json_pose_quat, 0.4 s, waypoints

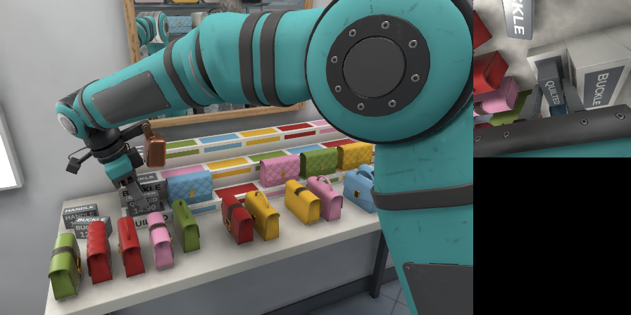R 744 289 64, -1 -34 -94, 100 -3 0, 35. Base. Camera 77 345 436, 84 -37 -40, -41 -91 -1
{"arm": {"position": [0.744, 0.289, 0.064], "rotation": [0.121, 0.707, 0.686, -0.124], "gripper": 0.035}, "base": [0.000, 0.000, 0.000]}

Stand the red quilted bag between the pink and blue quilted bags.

{"arm": {"position": [0.741, 0.294, 0.103], "rotation": [0.113, 0.612, 0.778, -0.086]}}
